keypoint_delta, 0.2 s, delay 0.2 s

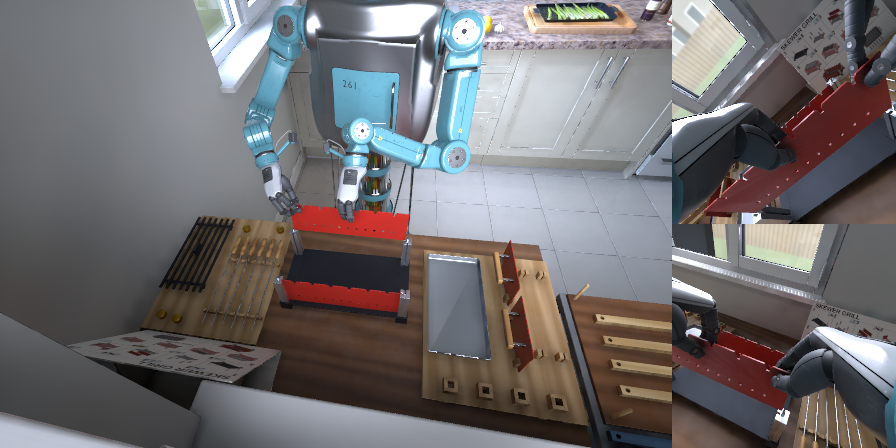R -163 670 631, 48 86 -16, -17 -9 -98, 0, tips 16 39 124, 22 52 126, 5 53 123. L -20 683 608, -2 100 -9, 17 9 98, 0, tips 15 -41 124, 22 -52 125, 3 -53 126. Base. Camera 921, -6 76 64, 100 8 0

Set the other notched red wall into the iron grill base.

R501508500499500500500500500t501514495i498487495m500499499 L501505500500501500500501500t502468483i498520489m502514492 B500500500
